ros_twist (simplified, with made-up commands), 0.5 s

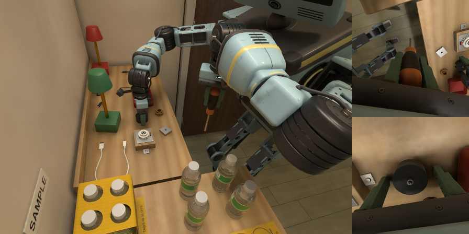R 532 -169 18, 0 0 -100, -9 -100 0, 82. L 343 79 252, 0 0 -100, 83 -55 0, 29. Base. Camera 651 497 631, -30 -68 -67, -94 34 7

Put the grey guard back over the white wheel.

right_twist: {linear: {x: 0.000, y: 0.000, z: -0.004}, angular: {x: 0.00, y: 0.00, z: 0.00}}
right_gripper: {position: 0.075}
left_twist: {linear: {x: 0.000, y: 0.000, z: 0.000}, angular: {x: 0.00, y: 0.00, z: 0.00}}
left_gripper: {position: 0.000}
cmd_vel: {linear: {x: 0.000, y: 0.000}, angular: {z: 0.000}}
